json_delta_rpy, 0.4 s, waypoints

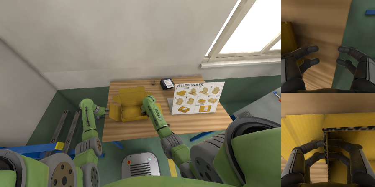R 511 -114 6, 20 0 -98, -1 100 0, 0, tips 18 -8 130, 18 6 130, -18 7 129, -18 -7 129. L 502 246 17, 6 -32 -94, -2 95 -33, 45, tips 18 30 131, 18 -30 131, -18 -30 130, -18 30 131. Base. Head -7 53. Camera 107 -8 828, 60 -8 -80, -12 -99 0

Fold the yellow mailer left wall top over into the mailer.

{"right": {"position": {"x": -0.7, "y": 0.5, "z": -1.6}, "rotation": {"roll": 0.2, "pitch": -2.0, "yaw": 0.0}, "thumb": {"thumb_x": -0.1, "thumb_y": 12.9, "thumb_z": -8.2}, "index": {"index_x": -1.0, "index_y": -20.0, "index_z": -14.0}, "middle": {"middle_x": -1.0, "middle_y": -24.0, "middle_z": -20.0}, "ring": {"ring_x": -1.0, "ring_y": 24.0, "ring_z": -20.0}}, "left": {"position": {"x": 1.3, "y": -49.4, "z": 17.9}, "rotation": {"roll": -2.2, "pitch": 0.0, "yaw": 0.0}, "thumb": {"thumb_x": 0.0, "thumb_y": 0.3, "thumb_z": -0.2}, "index": {"index_x": 0.0, "index_y": 0.0, "index_z": -0.1}, "middle": {"middle_x": 0.0, "middle_y": -0.2, "middle_z": 0.0}, "ring": {"ring_x": 0.0, "ring_y": 0.2, "ring_z": 0.4}}, "base": {"forward": -0.1, "left": -0.1, "turn_left": 0.0}}
